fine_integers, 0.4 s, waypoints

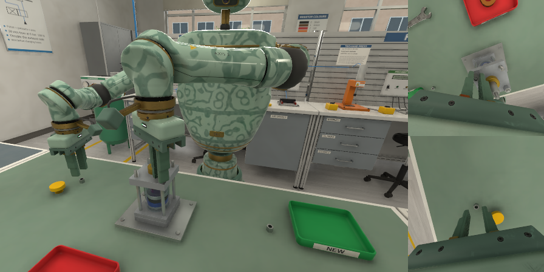R 476 -359 48, -1 -1 -100, 97 25 -1, 28. L 567 -45 143, 0 0 -100, -57 -82 0, 12. Base. Camera 858 111 351, -91 -21 -37, -24 97 2
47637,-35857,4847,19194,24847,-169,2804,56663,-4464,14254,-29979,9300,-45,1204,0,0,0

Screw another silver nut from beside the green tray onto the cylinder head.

47689,-35880,4901,19273,24816,-98,2804,56635,-4472,14117,-28927,12184,-33,41,0,0,-2
